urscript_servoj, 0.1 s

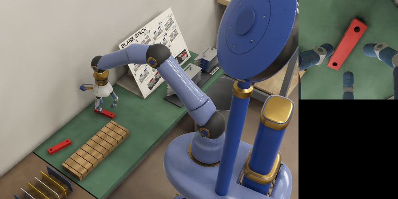R joints 7 42 5 83 -3 56 88, 596 -34 49, 0 1 -100, 0 -100 -1, 50, tips 0 -33 147, 28 17 147, -29 17 146. Torso joints 516. Base. Camera -226 1026 1379, 34 -63 -70, -88 -47 -1
servoj([0.1245, 0.7271, 0.0855, 1.4478, -0.0559, 0.9720, 1.5418])
rq_move(165)
set_thumb([0.000, -0.033, 0.147])
set_index([0.028, 0.017, 0.147])
set_middle([-0.029, 0.017, 0.146])
set_torso([0.516])
set_base([0.000, 0.000, 0.0000])

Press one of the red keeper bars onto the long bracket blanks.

servoj([0.1189, 0.7274, 0.0812, 1.4532, -0.0629, 0.9655, 1.5429])
